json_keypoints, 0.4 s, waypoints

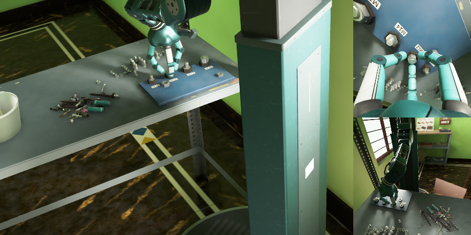R 364 -180 737, 0 0 -100, 21 98 0, 30, tips 0 -23 153, 20 12 152, -20 12 152. Base. Camera -648 1034 1566, 54 -65 -54, -81 -57 -12
{"arm": {"points": [363.8, -180.1, 856.6, 358.5, -203.9, 736.5, 368.9, -155.3, 736.7], "thumb": [0.0, -23.2, 152.5], "index": [20.0, 11.5, 152.2], "middle": [-20.2, 11.7, 152.4]}, "base": [0.0, 0.0, 0.000]}

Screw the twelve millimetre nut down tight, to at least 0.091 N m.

{"arm": {"points": [362.7, -179.4, 856.5, 370.2, -198.2, 736.5, 355.5, -160.9, 736.5], "thumb": [0.0, -17.1, 152.5], "index": [16.0, 9.5, 152.2], "middle": [-16.2, 9.7, 152.4]}, "base": [0.1, 0.0, 0.000]}
